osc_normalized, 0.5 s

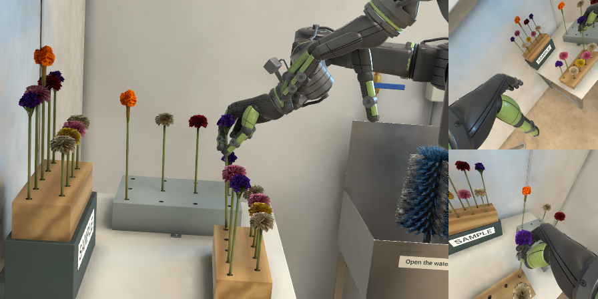R 576 -113 244, 46 21 -86, 51 -86 6, 0, tips 16 39 124, 24 52 125, 6 54 126, -10 40 64, -21 39 57. L 532 336 426, 0 0 -100, -87 50 0, 96, tips 15 12 123, 21 -106 124, 4 -106 125, -13 -107 122, -28 -104 102. Base. Camera 906 1318 631, -21 -94 -26, -98 20 8

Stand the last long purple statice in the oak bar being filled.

[-0.002, 0.006, -0.021, 0.000, 0.000, 0.000, 1.00, 0.006, -0.008, 0.005, 0.000, 0.000, 0.000, 0.000, 0.000, 0.000, 0.000, 0.000, 0.000, 0.000, 0.000, 0.000, 0.000, 0.000, 0.000, 0.000, 0.000, 0.000, -1.00, 0.000, 0.000, 0.000, 0.000, 0.000, 0.000, 0.000, 0.000, 0.000, 0.000, 0.000, 0.000, 0.000, 0.000, 0.000, 0.000, 0.000, 0.000]
